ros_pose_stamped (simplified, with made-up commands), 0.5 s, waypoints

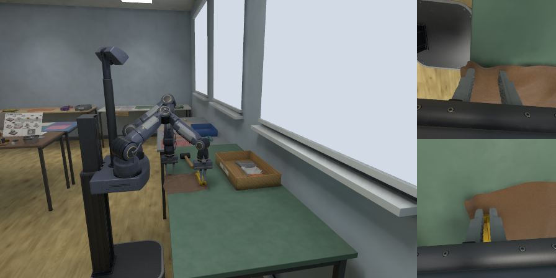R 501 -174 65, 0 1 -100, -100 0 0, 9. L 312 71 28, 0 0 -100, 100 1 0, 36. Base. Camera 260 -1587 688, 19 95 -25, 98 -19 0
right_pose: {position: {x: 0.5013, y: -0.1738, z: 0.0654}, orientation: {x: -0.707, y: 0.707, z: 0.001, w: 0.003}}
right_gripper: {position: 0.0090}
left_pose: {position: {x: 0.3125, y: 0.0714, z: 0.0281}, orientation: {x: 0.705, y: 0.709, z: -0.001, w: 0.000}}
left_gripper: {position: 0.0360}
base: {forward: 0.0000, left: 0.0000, turn_left: 0.000}

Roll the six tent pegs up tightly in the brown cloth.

right_pose: {position: {x: 0.4201, y: -0.1796, z: 0.0607}, orientation: {x: -0.710, y: 0.704, z: 0.002, w: 0.002}}
right_gripper: {position: 0.0250}
left_pose: {position: {x: 0.3122, y: 0.0715, z: 0.0282}, orientation: {x: 0.705, y: 0.710, z: -0.001, w: 0.000}}
